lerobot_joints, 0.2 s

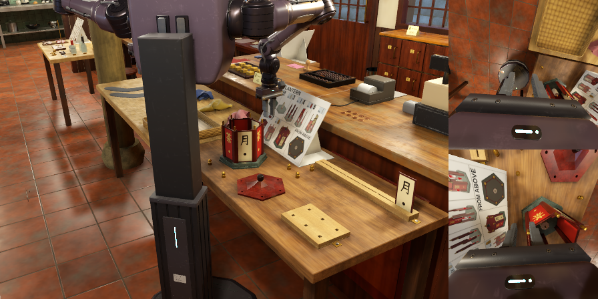R joints 93 35 -125 96 -57 -1 -81, 467 -186 222, 0 0 -100, -77 64 0, 26. L joints 124 72 -125 114 -83 9 1, 413 349 402, 0 -1 -100, 78 -63 0, 36. Torso joints 941. Base. Camera -1203 -502 826, 87 27 -41, 28 -96 -4
{"right_j1.pos": 93.1, "right_j2.pos": 35.2, "right_j3.pos": -124.8, "right_j4.pos": 95.8, "right_j5.pos": -56.5, "right_j6.pos": -1.0, "right_j7.pos": -80.7, "right_grip.pos": 24, "left_j1.pos": 124.2, "left_j2.pos": 71.7, "left_j3.pos": -124.9, "left_j4.pos": 114.3, "left_j5.pos": -83.5, "left_j6.pos": 8.6, "left_j7.pos": 1.3, "left_grip.pos": 33, "t1.pos": 940.9, "forward.pos": 0.0, "left.pos": 0.0, "turn_left.pos": 0.0}

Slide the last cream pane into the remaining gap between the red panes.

{"right_j1.pos": 92.1, "right_j2.pos": 45.4, "right_j3.pos": -123.6, "right_j4.pos": 101.7, "right_j5.pos": -57.9, "right_j6.pos": -5.0, "right_j7.pos": -85.2, "right_grip.pos": 23, "left_j1.pos": 125.1, "left_j2.pos": 71.6, "left_j3.pos": -125.5, "left_j4.pos": 114.3, "left_j5.pos": -83.7, "left_j6.pos": 9.0, "left_j7.pos": 1.2, "left_grip.pos": 33, "t1.pos": 937.8, "forward.pos": 0.1, "left.pos": 0.1, "turn_left.pos": 0.0}
